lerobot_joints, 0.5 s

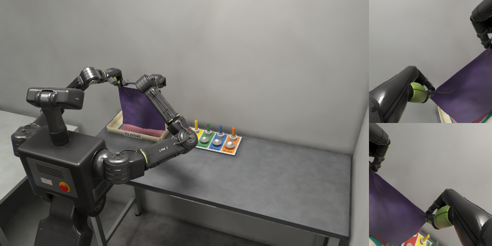R joints 78 29 -45 107 38 -91 43, 578 -108 309, 41 7 -91, 90 14 41, 0, tips 12 36 124, 17 47 124, 7 45 63, -11 43 56, -22 42 51. L joints 79 25 -46 106 33 -95 46, 575 89 308, 42 -5 -91, -90 11 -42, 0, tips 9 -42 124, 17 -50 125, 7 -45 62, -10 -43 56, -22 -42 51. Torso joints 391. Base. Camera -756 -855 1172, 75 34 -57, 39 -92 -5
{"right_j1.pos": 78.0, "right_j2.pos": 29.1, "right_j3.pos": -44.6, "right_j4.pos": 106.7, "right_j5.pos": 38.0, "right_j6.pos": -91.2, "right_j7.pos": 43.5, "right_grip.pos": 0, "right_thumb_x.pos": 12.2, "right_thumb_y.pos": 36.4, "right_thumb_z.pos": 124.3, "right_index_x.pos": 17.3, "right_index_y.pos": 47.0, "right_index_z.pos": 124.2, "right_middle_x.pos": 6.7, "right_middle_y.pos": 44.7, "right_middle_z.pos": 63.0, "right_ring_x.pos": -10.5, "right_ring_y.pos": 43.2, "right_ring_z.pos": 55.7, "right_little_x.pos": -22.0, "right_little_y.pos": 41.7, "right_little_z.pos": 51.0, "left_j1.pos": 78.5, "left_j2.pos": 24.6, "left_j3.pos": -46.2, "left_j4.pos": 106.5, "left_j5.pos": 33.5, "left_j6.pos": -94.5, "left_j7.pos": 46.4, "left_grip.pos": 0, "left_thumb_x.pos": 9.5, "left_thumb_y.pos": -42.3, "left_thumb_z.pos": 124.0, "left_index_x.pos": 16.9, "left_index_y.pos": -49.6, "left_index_z.pos": 125.1, "left_middle_x.pos": 6.6, "left_middle_y.pos": -45.3, "left_middle_z.pos": 62.3, "left_ring_x.pos": -10.0, "left_ring_y.pos": -43.2, "left_ring_z.pos": 56.3, "left_little_x.pos": -22.2, "left_little_y.pos": -41.8, "left_little_z.pos": 51.3, "t1.pos": 391.3, "forward.pos": 0.0, "left.pos": 0.0, "turn_left.pos": 0.0}

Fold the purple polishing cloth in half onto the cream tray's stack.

{"right_j1.pos": 77.8, "right_j2.pos": 29.5, "right_j3.pos": -44.4, "right_j4.pos": 106.8, "right_j5.pos": 38.2, "right_j6.pos": -91.0, "right_j7.pos": 43.4, "right_grip.pos": 1, "right_thumb_x.pos": 17.1, "right_thumb_y.pos": 52.0, "right_thumb_z.pos": 119.2, "right_index_x.pos": 20.1, "right_index_y.pos": 33.3, "right_index_z.pos": 118.7, "right_middle_x.pos": 6.7, "right_middle_y.pos": 44.7, "right_middle_z.pos": 62.9, "right_ring_x.pos": -10.7, "right_ring_y.pos": 43.6, "right_ring_z.pos": 55.4, "right_little_x.pos": -21.6, "right_little_y.pos": 41.7, "right_little_z.pos": 51.0, "left_j1.pos": 78.7, "left_j2.pos": 24.3, "left_j3.pos": -46.4, "left_j4.pos": 106.3, "left_j5.pos": 33.3, "left_j6.pos": -94.7, "left_j7.pos": 46.5, "left_grip.pos": 0, "left_thumb_x.pos": 16.3, "left_thumb_y.pos": -56.9, "left_thumb_z.pos": 118.8, "left_index_x.pos": 19.3, "left_index_y.pos": -34.2, "left_index_z.pos": 118.4, "left_middle_x.pos": 6.6, "left_middle_y.pos": -45.3, "left_middle_z.pos": 62.3, "left_ring_x.pos": -10.1, "left_ring_y.pos": -43.4, "left_ring_z.pos": 56.5, "left_little_x.pos": -21.8, "left_little_y.pos": -41.9, "left_little_z.pos": 51.4, "t1.pos": 391.3, "forward.pos": 2.0, "left.pos": 37.2, "turn_left.pos": 1.8}
